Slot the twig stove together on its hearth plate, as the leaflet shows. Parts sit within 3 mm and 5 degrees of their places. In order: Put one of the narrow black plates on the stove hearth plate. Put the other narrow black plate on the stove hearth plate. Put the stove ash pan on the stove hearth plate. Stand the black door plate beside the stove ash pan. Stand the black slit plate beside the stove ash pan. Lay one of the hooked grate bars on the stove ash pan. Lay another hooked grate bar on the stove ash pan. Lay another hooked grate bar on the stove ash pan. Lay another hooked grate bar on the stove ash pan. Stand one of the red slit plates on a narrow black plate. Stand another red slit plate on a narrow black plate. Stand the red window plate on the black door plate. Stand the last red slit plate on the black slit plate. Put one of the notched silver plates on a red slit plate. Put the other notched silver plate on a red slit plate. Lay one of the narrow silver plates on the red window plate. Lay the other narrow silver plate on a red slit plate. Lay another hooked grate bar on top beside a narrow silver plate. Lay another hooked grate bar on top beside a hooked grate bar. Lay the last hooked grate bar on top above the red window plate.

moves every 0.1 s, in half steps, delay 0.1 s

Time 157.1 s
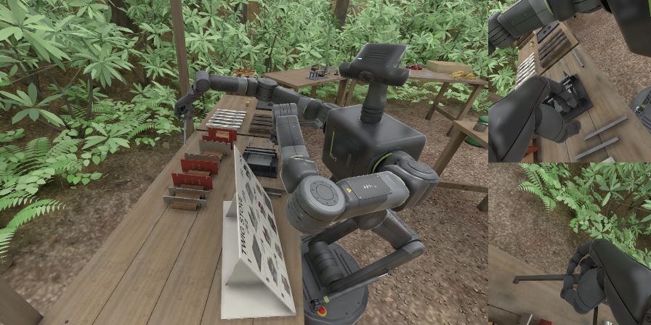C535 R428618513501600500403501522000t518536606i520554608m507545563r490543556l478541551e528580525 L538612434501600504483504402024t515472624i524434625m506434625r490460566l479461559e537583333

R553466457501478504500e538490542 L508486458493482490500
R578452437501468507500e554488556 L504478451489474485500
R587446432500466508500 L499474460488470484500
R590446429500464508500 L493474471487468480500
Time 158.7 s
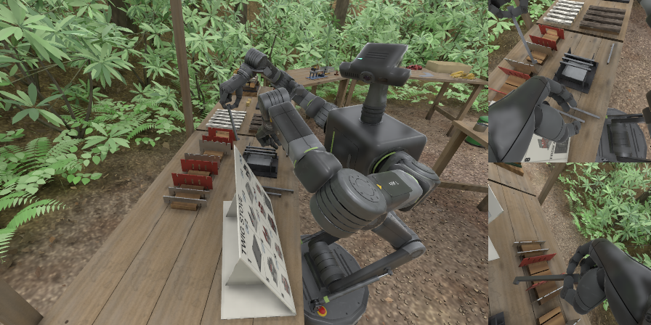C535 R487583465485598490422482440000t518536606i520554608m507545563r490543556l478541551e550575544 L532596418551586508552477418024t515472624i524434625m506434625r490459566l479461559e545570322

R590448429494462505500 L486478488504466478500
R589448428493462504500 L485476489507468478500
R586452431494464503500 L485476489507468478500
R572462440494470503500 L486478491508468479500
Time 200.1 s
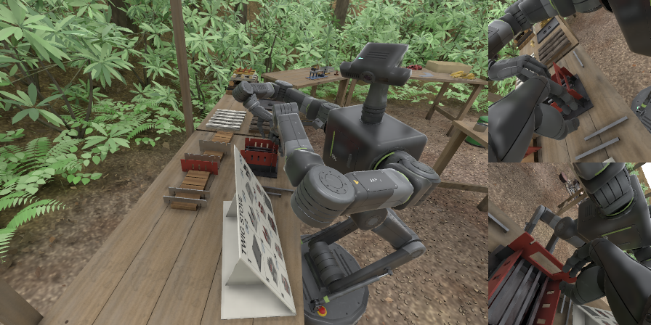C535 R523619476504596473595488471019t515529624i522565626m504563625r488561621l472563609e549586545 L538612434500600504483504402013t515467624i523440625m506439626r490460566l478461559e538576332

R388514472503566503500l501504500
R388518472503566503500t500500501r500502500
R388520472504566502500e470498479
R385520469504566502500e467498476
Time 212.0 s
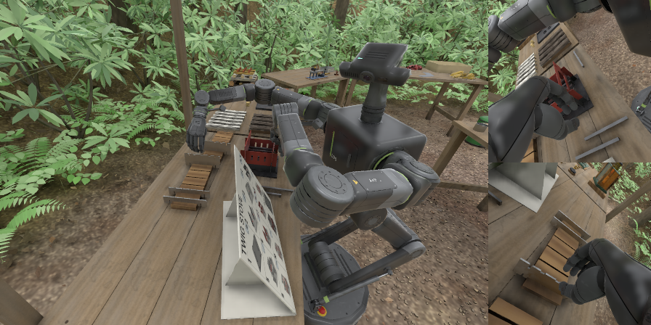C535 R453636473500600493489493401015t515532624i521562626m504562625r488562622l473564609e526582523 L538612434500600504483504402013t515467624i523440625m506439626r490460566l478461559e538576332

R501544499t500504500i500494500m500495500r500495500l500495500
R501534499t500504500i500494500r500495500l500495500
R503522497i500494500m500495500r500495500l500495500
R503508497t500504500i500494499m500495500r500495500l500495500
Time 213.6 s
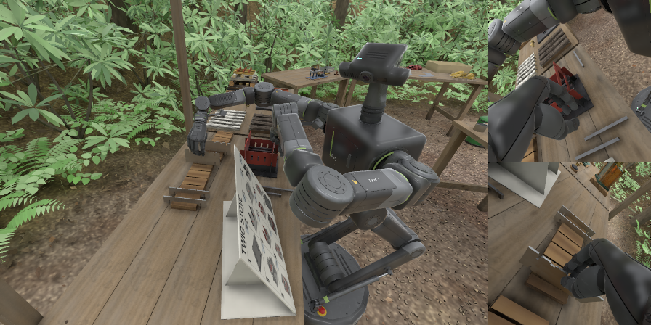C535 R453639473500600493489493401000t516540624i522552626m503551624r488550621l473550609e526585523 L538612434500600504483504402013t515467624i523440625m506439626r490460566l478461559e538576332

R503424497
R503450497i497478489
hold
hold
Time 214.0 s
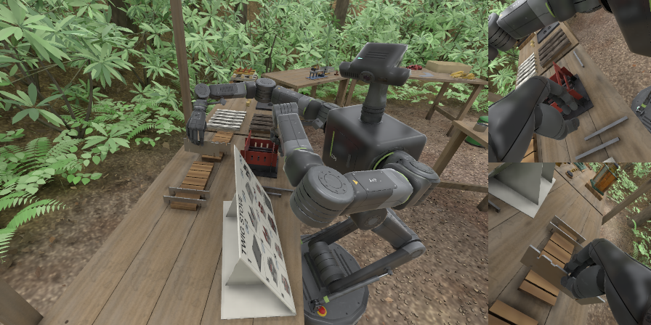C535 R453627473499600493488493401000t516540624i521552626m503551624r488550621l473549609e527580523 L538612434500600504483504402013t515467624i523440625m506439626r490460566l478461559e538576332

R501496499
hold
R511490482
R526484455500498500500
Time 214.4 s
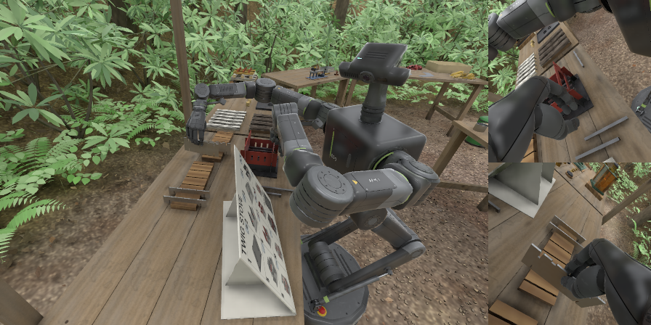C535 R454627472500600493488493401000t516540624i520553626m503551624r488550621l473549609e527580523 L538612434500600504483504402013t515467624i523440625m506439626r490460566l478461559e538576332

R554472435499496501500e519476518
R587458432499496501500
R615448445499496499500
R627444458499494499500
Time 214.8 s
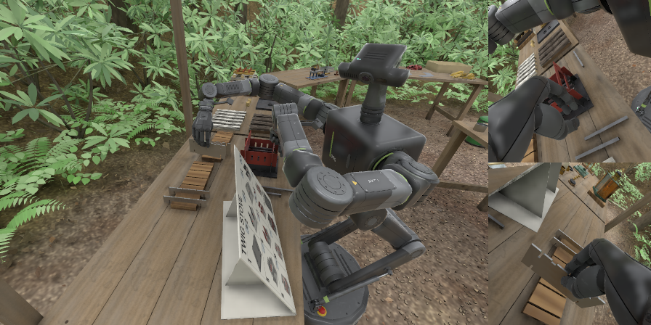C535 R465622462499600493491493401000t516540624i520553626m503551624r488550621l473549609e530576526 L538612434500600504483504402013t515467624i523440625m506439626r490460566l478461559e538576332

R633446471497494497500t503533482i499477489r500498499e557484551
R633446482497494497500e563486551
R633448492497494497500
R634452502500492497500
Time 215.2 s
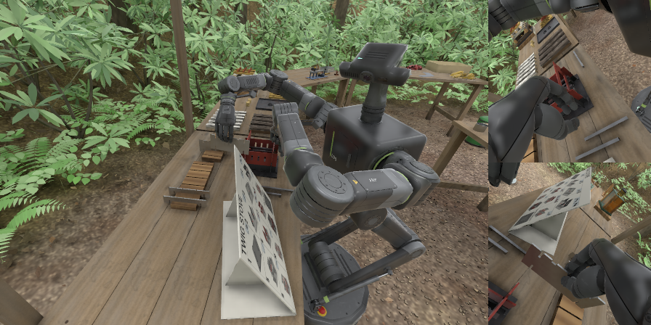C535 R490612457501600492494492401000t516541624i520553626m503551624r488550621l473549609e542573537 L539612434500600504483504402013t515467624i523440625m506439626r490460566l478461559e538576332

R632458518500492497500
R626466537499494496500
R600484547497496497500
R560506545
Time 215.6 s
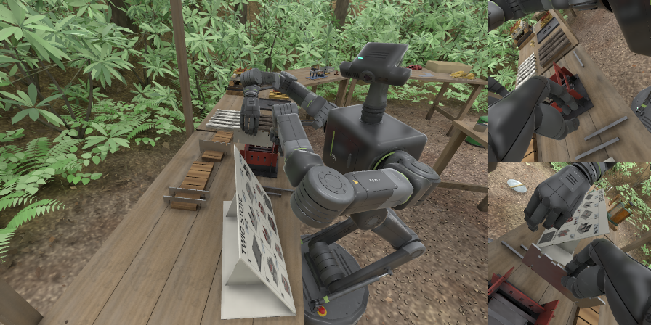C535 R514605461502600491498491400000t516541624i520553626m503551624r488549621l473549609e555577547 L538612434500600504483504402013t515467624i523440625m506439626r490460566l478461559e538576332

R527516532
R509512516
R503502503t502533482i498476488
hold
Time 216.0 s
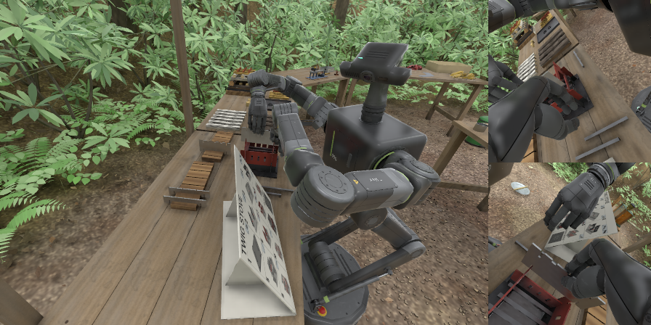C535 R520608467503599490499490400000t516541624i520553626m503551624r488549621l473549609e563583552 L538612434500600504483504402013t515467624i523440625m506439626r490460566l478461559e538576332

hold
R501502501499498499500
R503508503497498497500
R501514501
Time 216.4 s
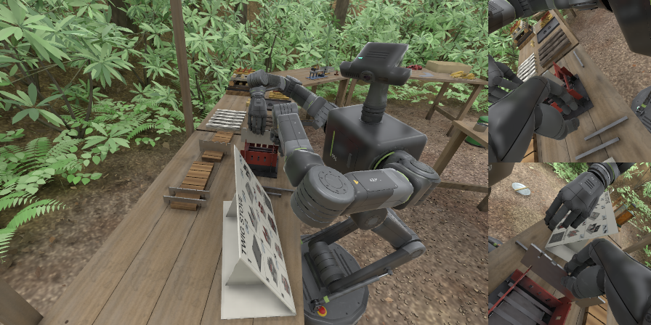C535 R519608467503599490500490401000t516540624i522553626m503551624r488550621l473549609e563583552 L538612434500600504483504402013t515467624i523440625m506439626r490460566l478461559e538576332

R503518500
R501520499
R503522497
R501520499
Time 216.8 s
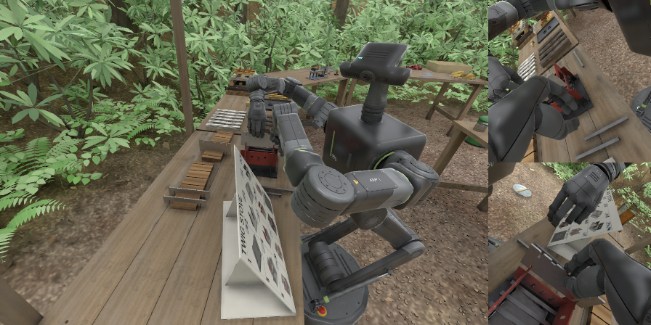C535 R519612467504599489500489401000t516540624i522553626m503551624r488550621l473549609e564584552 L538612434500600504483504402013t515467624i523440625m506439626r490460566l478461559e538576332

R501522499
R503522500
R503520497
R503512497t501533482i497475487r500499500
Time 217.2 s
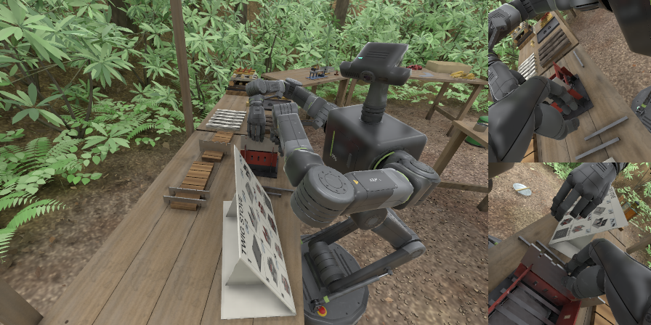C535 R519617467504599489500489401000t516540624i522553626m503551624r488550621l473549609e565586552 L538612434500600504483504402013t515467624i523440625m506439626r490460566l478461559e538576332

hold
hold
Rt500525488i498481491m501495497
R501496499t500509497i500493498m500498499r500499500
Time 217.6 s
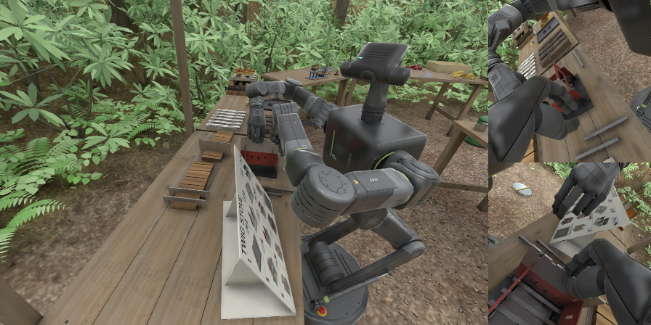C535 R519619467504599489500489401000t515540624i521553626m503551624r487550621l473549609e565586553 L538612434500600504483504402013t515467624i523440625m506439626r490460566l478461559e538576332

Rt500499500i500501500m500501500r500501500l500501500
R501490499t500499500i499501500m500501500r500502500
R500464500t500499500i500503500m500502500r500503500l500503500
R493440507499502501500t500499500i500502500m500503500r500503500l500503500
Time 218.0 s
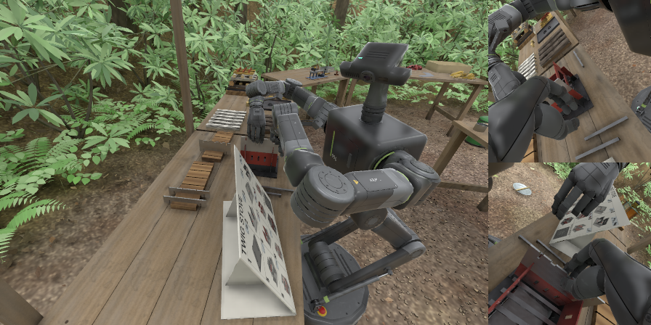C535 R519616467504599489500489401001t516538624i522555627m503553625r487552621l473550609e565586552 L538612434500600504483504402013t515467624i523440625m506439626r490460566l478461559e538576332

R459446529500504503500t500495500i500507500m500506500r500507500l500507500e492482494
R422474554501508501500t499491500i499511500m500510501r500511500l499511500e486482491
R397506571503510500500t499493500i499508499r500509500l499509500
R393530575504510502500r500506500l500508500
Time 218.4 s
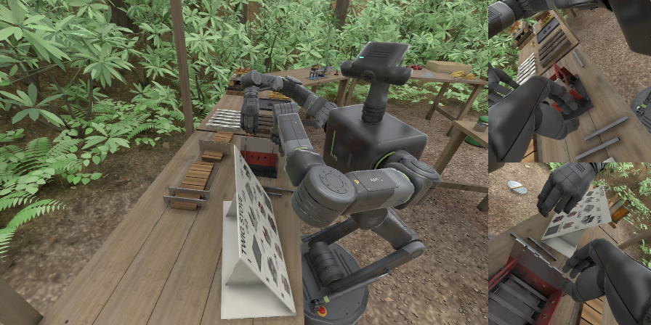C535 R509610474503599489496489401015t515532624i521563626m503561625r487561621l473559609e563583552 L539612434500600504483504402013t515467624i523440625m506439626r490460566l478461559e538576332

R394542574503510503500i500500499m501502500r500503500l500506500
R397550574504510504500
R399554573503510503500
R399556570506510503500
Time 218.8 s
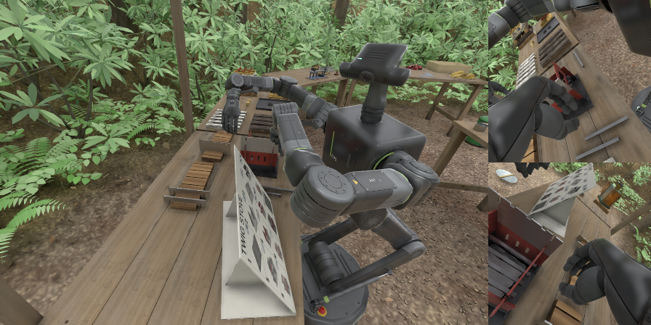C535 R486620491501600490489491401020t515530624i521564625m504564625r487565621l473567609e556582548 L538612434500600504483504402013t515467624i523440625m506439626r490460566l478461559e538576332

R403558566504510504500e446496470
R411558562504510504500e446496468
R428552552503508503500
R449540536
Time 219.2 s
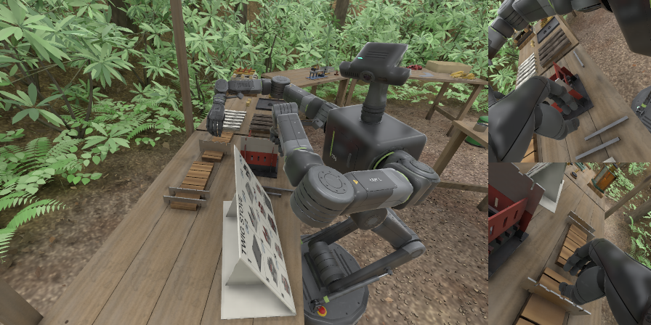C535 R470630502500600492484492402020t515530624i521564625m504564625r487565621l473567609e548582543 L538612434500600504483504402013t515467624i523440625m506439626r490460566l478461559e538576332

R472522517501502501500
hold
R501498499
hold
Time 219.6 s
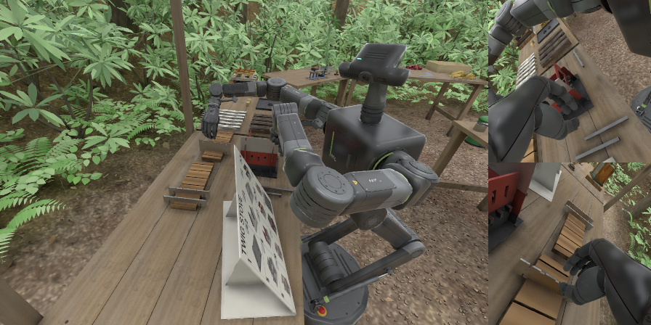C535 R465634505499600493482493402020t515530624i521564625m504564625r487565621l473567609e542583540 L538612434500600504483504402013t515467624i523440625m506439626r490460566l478461559e538576332

hold
R501516499501502501500t500505500i500496500m500495500r500495500l500496500
R500536497
R501548499501500501500t500505500i500495500m500495500r500495500l500496500
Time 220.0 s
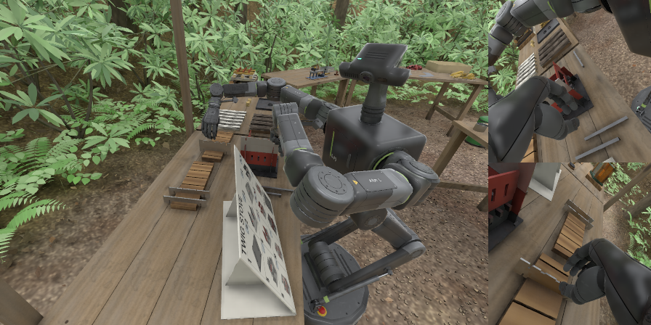C535 R465636505499600493482493402015t515532624i521563625m504562625r487563622l473565609e542583540 L538612434500600504483504402013t515467624i523440625m506439626r490460566l478461559e538576332

R501542499t500504500i500495500m500495500r500495500l500496500
R503532497t500504500i500495500m500495500r500495500l500496500
R503522497t500504500i500495500m500495500r500495500l500496500
Rt500504500i500495500m500495500r500495500l500496500
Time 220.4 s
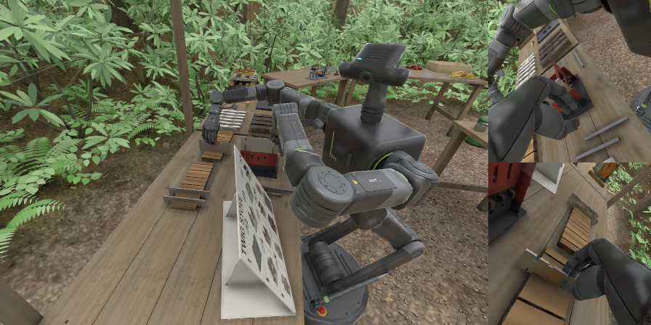C535 R465644505498600493482493402004t515537624i521557625m504556625r487556622l473560609e542586540 L538612434500600504483504402013t515467624i523440625m506439626r490460566l478461559e538576332

Rt500504500i500495500m500495500r500495500l500496500
Rt501506498i500497499m500498499r500495500l500493500
Rt502520492i499491496m500496497r501497499
Rt504532483i499486492m500493495r501495498
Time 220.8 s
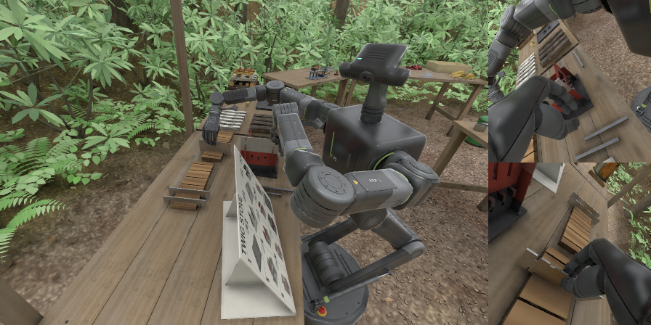C535 R465645505498600493482493402000t515538625i521553625m504553626r487552622l472553609e542587540 L538612434500600504483504402013t515467624i523440625m506439626r490460566l478461559e538576332

Rt505534481i499484492m501491495r501494497
Rt505534482i499483492m501490495
R501492499t504533482l501498499
R501482499i499482492
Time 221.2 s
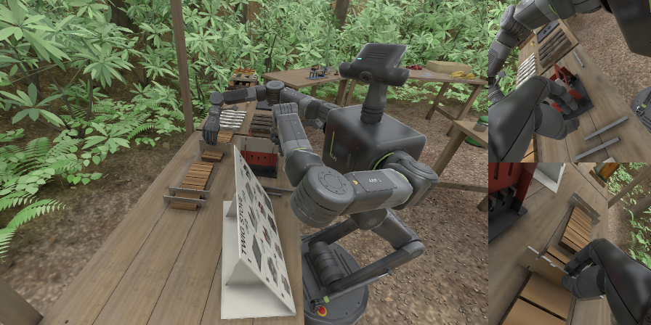C535 R465645505498600493483493402000t515541624i519553625m504553625r487552622l472552609e542587540 L538612434500600504483504402013t515467624i523440625m506439626r490460566l478461559e538576332

R501468499
R501442499
R503422497e506472500
R503410497e503466497
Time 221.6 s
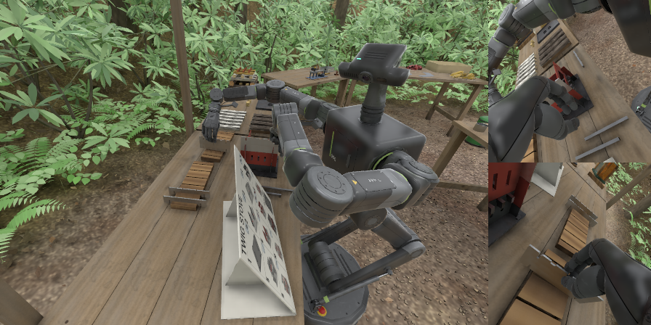C535 R464639506498600493482493402000t516541624i521553626m504552625r487550621l473551608e542586540 L538612434500600504483504402013t515467624i523440625m506439626r490460566l478461559e538576332

R503422497i498480490r501497499
R501448499
hold
hold
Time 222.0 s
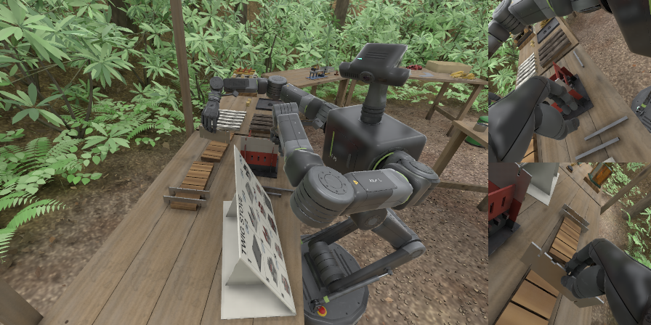C535 R465627505498600493482493402000t516541623i521553626m504552625r487550621l473551608e543581540 L538612434500600504483504402013t515467624i523440625m506439626r490460566l478461559e538576332

hold
hold
R513464496
R526432496500498500500
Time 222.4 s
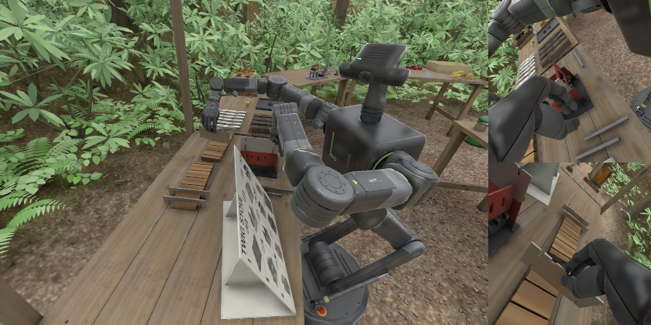C535 R465627505498600493482493402000t516541623i521553626m504552625r488550621l473551608e543581540 L538612434500600504483504402013t515467624i523440625m506439626r490460566l478461559e538576332

R551404491500496500500t502532483
R578404488499494499500
R603412485497492500500e569494540
R615426484497490500500
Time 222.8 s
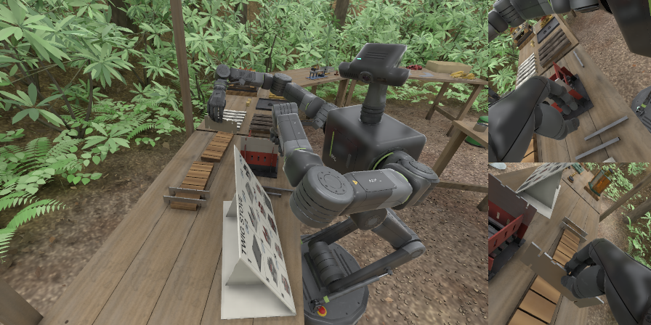C535 R478608504499600492485492401000t516541624i521553626m504552625r488550621l473551608e552578546 L538612434500600504483504402013t515467624i523440625m506439626r490460566l478461559e538576332

R624442482496488498500
R630456482496488498500
R634468481496488498500
R634480481496488498500
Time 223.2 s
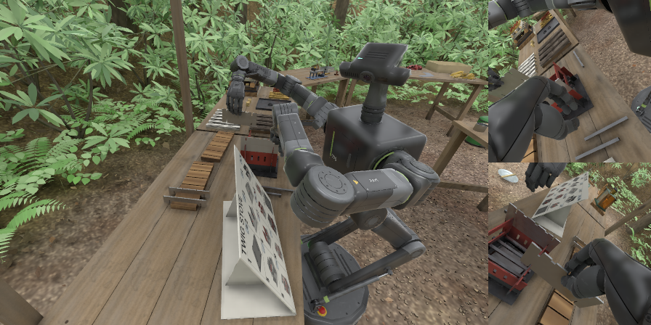C535 R499600501499600490492490401000t516541624i521553626m504552625r488550621l473551608e563582551 L538612434500600504483504402013t515467624i523440625m506439626r490460566l478461559e538576332

R628500481497488497500
R617520483497488497500
R581540488497492497500
R541548492e537542502
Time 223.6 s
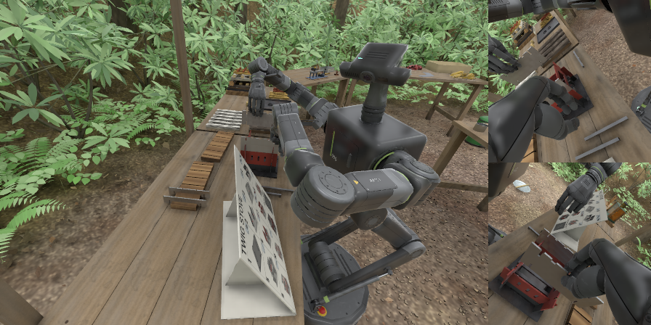C535 R522602498500599489499489401000t516541624i521553626m504552625r488550621l473551608e577592556 L539612434500600504483504402013t515467624i523440625m506439626r490460566l478461559e538576332

R514536495
R504514496499498499500
Rt501532483m501492496r501496498
R501496499
